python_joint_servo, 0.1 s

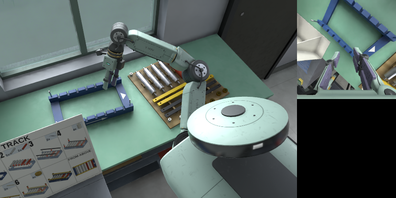R joints 50 114 -68 88 -48 99 27, 684 76 193, -9 34 -93, 40 -85 -35, 39. Torso joints 605. Base. Camera 34 403 1083, 44 -39 -81, -60 -79 5
arm.servo_j([0.877, 1.982, -1.181, 1.536, -0.832, 1.734, 0.474])
arm.gripper.move(0.039)
torso.move(0.605)
base.move(0.000, 0.000, 0.000)

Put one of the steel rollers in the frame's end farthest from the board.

arm.servo_j([0.989, 1.981, -1.210, 1.612, -0.878, 1.743, 0.508])
